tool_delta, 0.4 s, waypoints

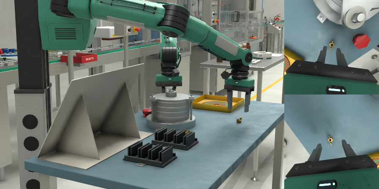R 388 412 1733, -1 100 0, -77 -1 64, 64. L 115 422 1889, 0 100 0, -100 0 -8, 30. Base. Camera 477, 0 20 98, 100 0 0

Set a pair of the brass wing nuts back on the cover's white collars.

R496495509501499499500 L501500500500500500500 B500500500
